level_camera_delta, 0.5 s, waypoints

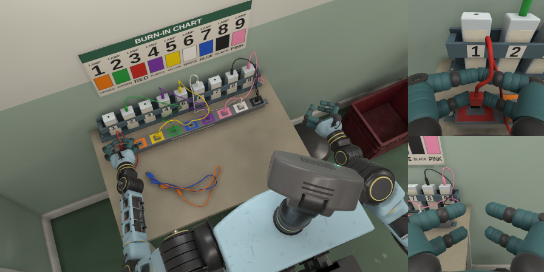R 373 1147 640, -37 9 92, 93 0 37, 21, tips 19 -19 109, 19 19 109, -19 19 109, -19 -19 109. L -334 1256 549, -34 32 88, 93 -1 36, 0, tips 19 5 106, 19 -4 105, -19 -12 108, -19 14 107. Base. Camera 2125, -1 91 41, 100 1 0

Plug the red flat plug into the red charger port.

R500500500i500500500m500500500r500500500 L501502498t500488490i500516486m500520481r500480481 B500500500
